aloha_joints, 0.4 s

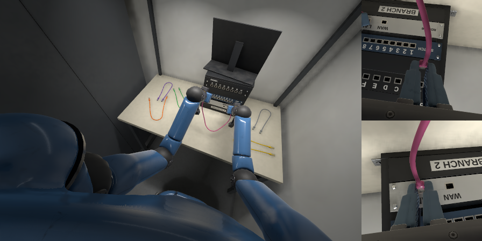R joints -8 27 81 0 -61 1, 746 -122 89, 71 10 -69, -13 99 1, 11. L joints -15 25 105 -1 -79 1, 688 56 211, 75 -18 -63, 23 97 0, 11. Torso joints 665. Base. Camera 99 23 742, 56 19 -81, 32 -95 0
[-0.263, 0.442, 1.824, -0.020, -1.383, 0.023, 0.12, -0.141, 0.472, 1.406, -0.005, -1.073, 0.019, 0.12, 0.665, 0.000, 0.000, 0.000]

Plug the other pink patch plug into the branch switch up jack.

[-0.262, 0.443, 1.822, -0.019, -1.383, 0.022, 0.06, -0.188, 0.467, 1.395, -0.154, -1.031, 0.192, 0.06, 0.665, 0.000, 0.000, 0.000]
